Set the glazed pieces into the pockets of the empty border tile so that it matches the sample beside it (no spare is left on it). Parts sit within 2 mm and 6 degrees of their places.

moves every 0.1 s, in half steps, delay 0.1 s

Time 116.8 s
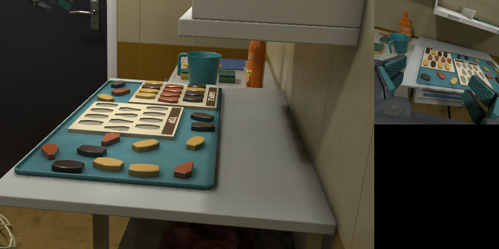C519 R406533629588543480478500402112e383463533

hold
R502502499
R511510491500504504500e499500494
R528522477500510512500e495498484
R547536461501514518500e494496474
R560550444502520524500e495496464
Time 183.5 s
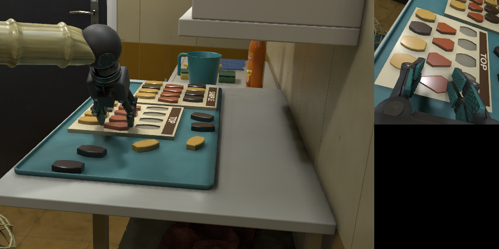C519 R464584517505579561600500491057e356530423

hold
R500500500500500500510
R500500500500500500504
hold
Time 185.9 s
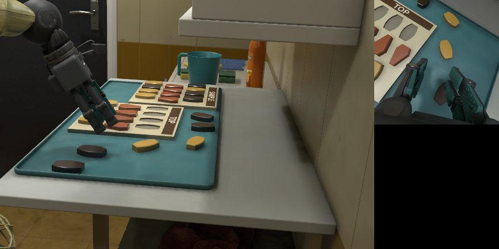C519 R459578488551586505509501400047e329504424

R493512465499548505500
R497516474498536504500
R497520483499526503500
R498516492499514503500
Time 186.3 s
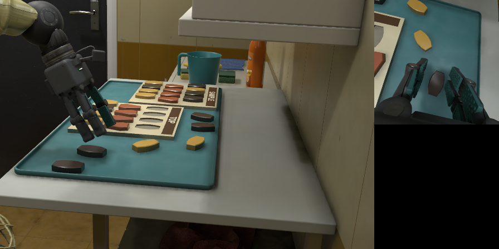C519 R458581481548587489478500403047e332499427

hold
hold
R498498501500500500500
R500500500
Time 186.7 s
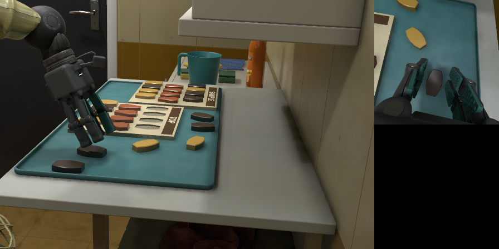C519 R458582480546588487474500403047e332499428

R500506500
R501518497
R499522498
R499518498
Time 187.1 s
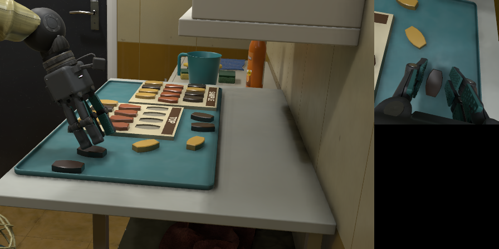C519 R458585480546588488474500404047e333500427

R500510500
hold
hold
R498500501500500500480
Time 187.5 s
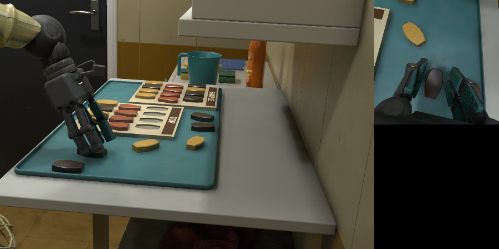C519 R458587480546588488474500403047e333500427

hold
hold
hold
R501496502
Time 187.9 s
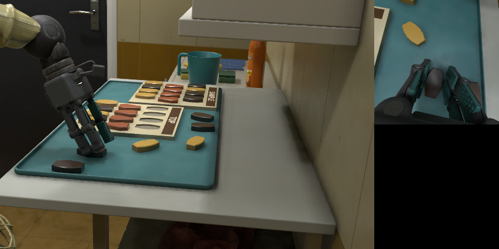C519 R458587480546588488474500404035e333500427

R501486502
R502472503500500500490
R504464514
R509464527
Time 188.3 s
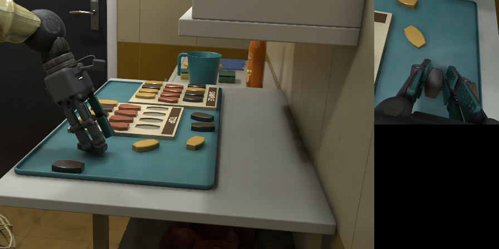C519 R458582481546588488474500403035e333499428

R517470546500498500500
R523476563501496502500
R528478581501494502500
R533480592501494502500
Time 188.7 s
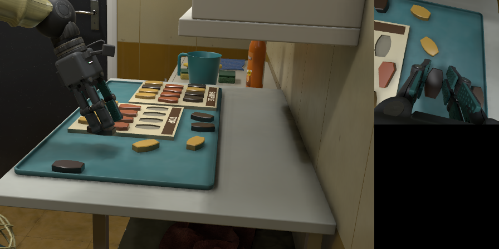C519 R464576496546588489477500403035e341492435

R533484597501494502500
R533490597501492502500
R534494594501492502500
R534496594501494502500
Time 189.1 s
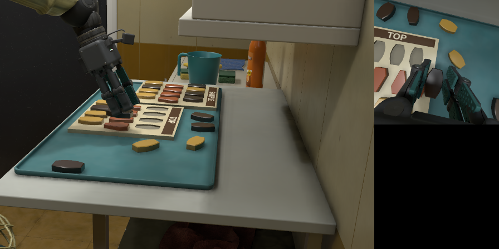C519 R472574516544589492482500402035e355485448

R533498597501494502500
R535502595501494502500
R535504595501494502500
R535508595501494502500
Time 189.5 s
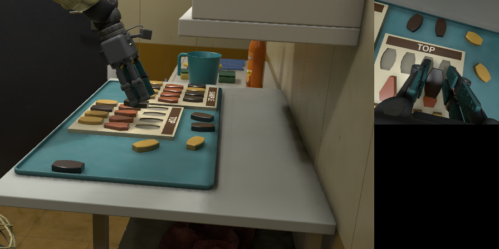C519 R478575534543590494485500401035e370482462

R533508597500492500500
R531512593501492502500
R528514581501494502500
R525516567
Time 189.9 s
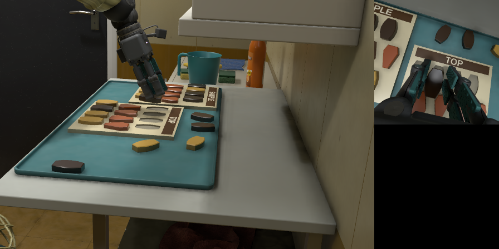C519 R485577553542591496490500401035e382482476

R517516550500496500500
R509516532
R503518512
R501518502
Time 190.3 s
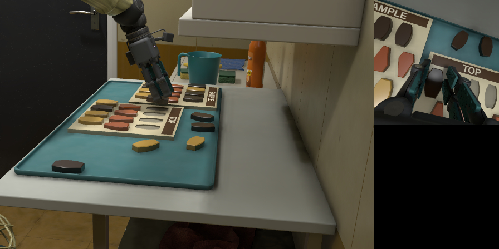C519 R488581561542591496491500400035e388483482

hold
hold
hold
hold
hold
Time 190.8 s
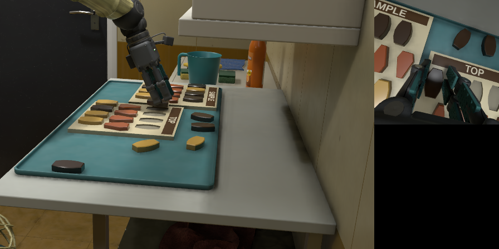C519 R488582561542591496491500400035e388484482

hold
R499502498501500502500
R498506497502500508500
R497508495502498511500
R498508497
R500506500
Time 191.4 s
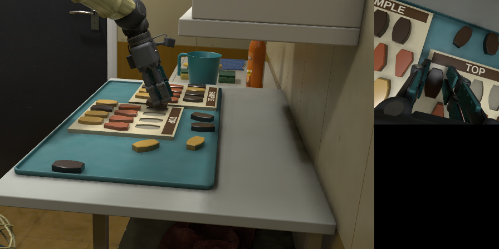C519 R488584560537593498492501400035e389486480

R503504501499502498500
R504504500499502494500
R502504499500500488500
R496502500499500487500
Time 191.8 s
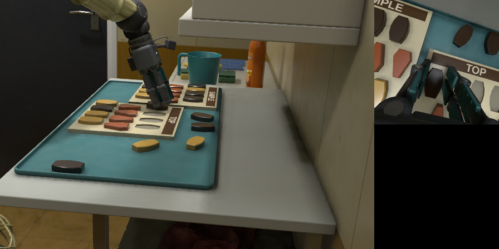C519 R488585560541591497492501400035e389485481

R496502500499500487500
R497504502498500489500
hold
hold
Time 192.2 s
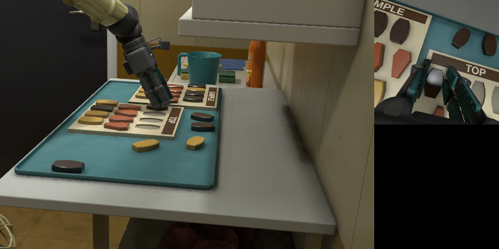C519 R487585560548588496492500400035e387483482

hold
R500502500502500499510
R500502500500500500505
hold
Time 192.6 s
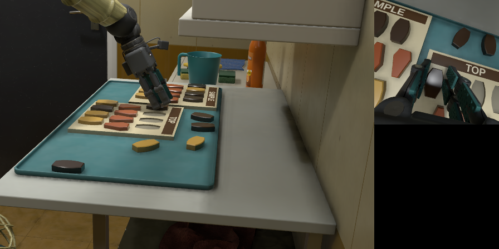C519 R487586560548588496491501400040e387483482

hold
R499494503
R500482500
R501472497500498500500
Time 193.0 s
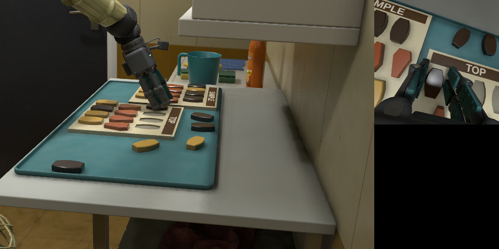C519 R487584560548588496492500400040e387482482

R500468484500494500500
R500472468500488500507
R498478445502482499500
R497484428502476499500
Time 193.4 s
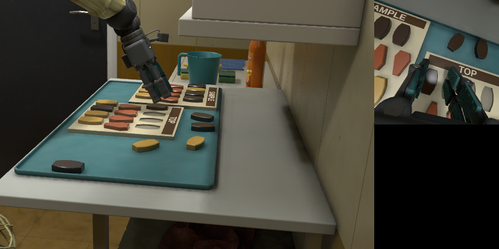C519 R487578553548588500500501400047e381483473

R497488411500470500500
R497490403500468500500
R498492397502466499500
R497496395501464497500
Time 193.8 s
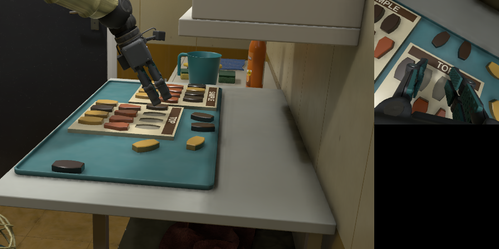C519 R486576533548587512523501403047e371494451

R497500395499464498500
R497506395500466500500
R499510399500466500500
R497516400500466500500
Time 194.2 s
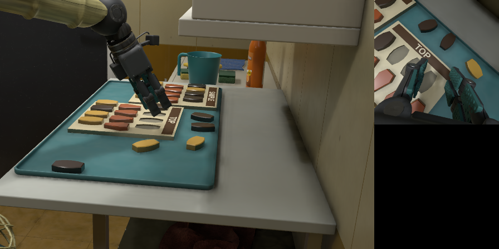C519 R485577510544587524547501412047e360509433

R498518413502470499500
R498518432501476497500
R499520454499484498500
R499518475498490501500
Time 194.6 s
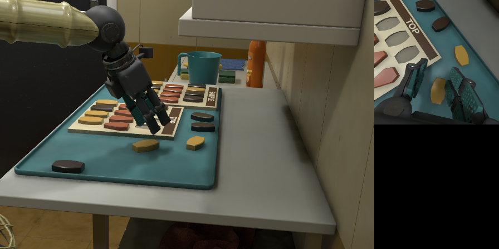C519 R485580495540586532562501421047e354521425

R499508491
R501502497
hold
hold
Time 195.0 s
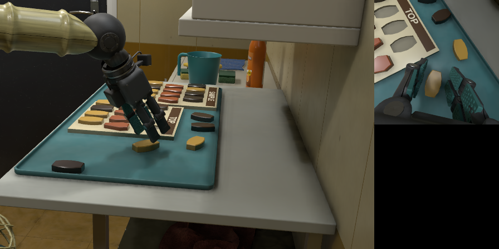C519 R485582493538586533564501423047e354522424

R498510501499502498500
R497520499
R499520498
R500516500
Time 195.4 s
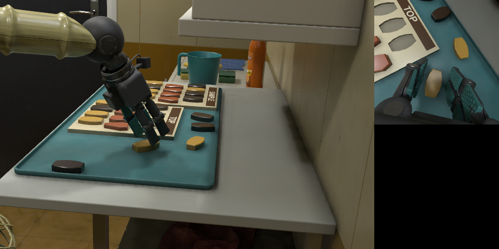C519 R484585493539586532564500423047e354522424

hold
hold
R501498502500500500480
hold
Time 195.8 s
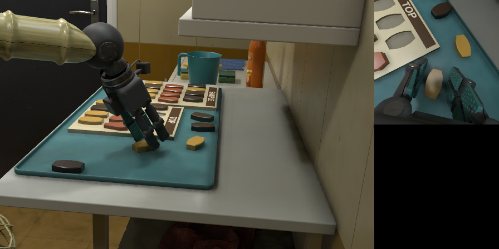C519 R485587493539586532564500423047e354523424

hold
hold
R498496501
R498486501
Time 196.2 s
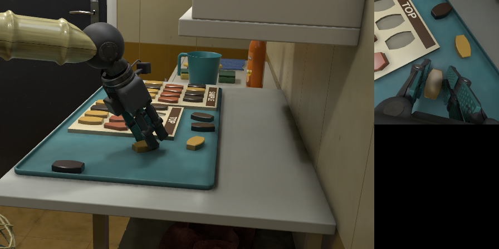C519 R485587493539586532564500423035e354523424

R499472503500502500500
R500466512500504500500
R501464525500510500500
R502470543498516501500
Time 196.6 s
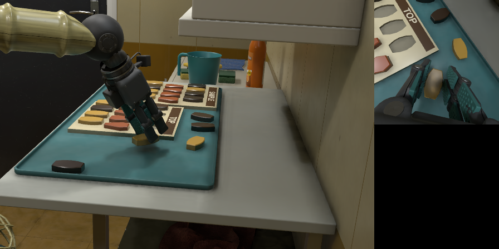C519 R485580495540586531561501420035e354519425

R502474559498522501500
R503480572497528502500
R503482581498532504500
R502488587499534503500
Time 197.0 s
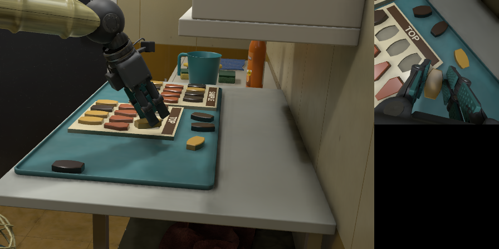C519 R486576509544587521544500410035e360507434

R502494587498534501500
R501498585498534501500
R502500587499536503500
R502506587500536504500
